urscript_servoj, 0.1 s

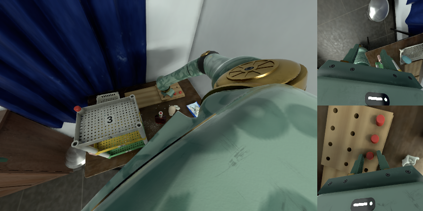R joints 54 56 -97 74 71 -72 152, 388 -509 38, -1 -42 -91, -100 2 0, 38. L joints 61 50 -56 89 106 -113 -82, 512 328 279, 8 -4 -100, 48 -87 7, 63. Torso joints 430. Base. Head -47 57. Camera 85 -52 704, 37 -40 -84, -74 -68 0
servoj([0.9419, 0.9716, -1.6903, 1.2911, 1.2324, -1.2522, 2.6488]) # right
rq_move(166) # right
servoj([1.0685, 0.8667, -0.9719, 1.5543, 1.8517, -1.9788, -1.4312]) # left
rq_move(108) # left
set_torso([0.430])
set_base([0.000, 0.000, 0.0000])
set_head([-0.8278, 0.9905])

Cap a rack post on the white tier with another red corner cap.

servoj([0.9416, 0.9676, -1.6885, 1.2840, 1.2384, -1.2551, 2.6522]) # right
rq_move(254) # right
set_base([0.000, 0.000, 0.0004])
